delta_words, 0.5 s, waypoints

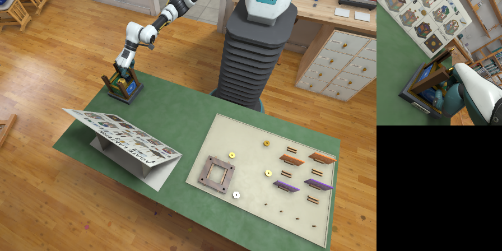R -350 736 701, -22 97 -11, -41 -20 -89, 1, tips 17 35 106, 19 57 107, 7 45 62, -10 43 56, -22 42 51. Base. Camera 823, -3 88 47, 100 4 0

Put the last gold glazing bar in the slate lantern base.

R down 6 tipaway 0 close 1t500506498i502492497m500499501r500500500l500500500 B500499500
